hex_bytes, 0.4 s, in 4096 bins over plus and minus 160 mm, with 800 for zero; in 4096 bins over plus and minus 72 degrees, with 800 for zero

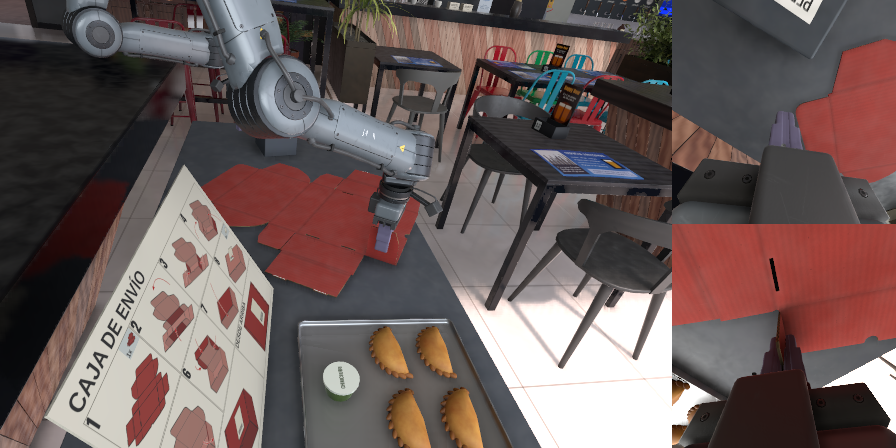R 168 515 722, 0 100 0, 36 0 93, 6. L -233 454 1177, 0 100 0, 67 0 -75, 0. Base. Camera 566, 7 55 83, 99 -12 0

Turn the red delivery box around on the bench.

A395368038047F9B02FF6800800800800800800FD2800800800
